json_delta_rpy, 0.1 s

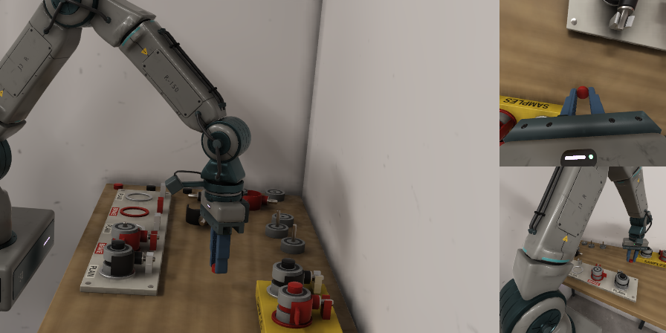R 540 -149 48, 2 -1 -100, -31 95 -1, 22. Camera 534 -1403 543, 4 97 -24, 100 -2 8

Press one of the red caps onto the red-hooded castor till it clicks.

{"arm": {"position": {"x": -20.0, "y": 12.7, "z": 5.8}, "grip": 0.00}}
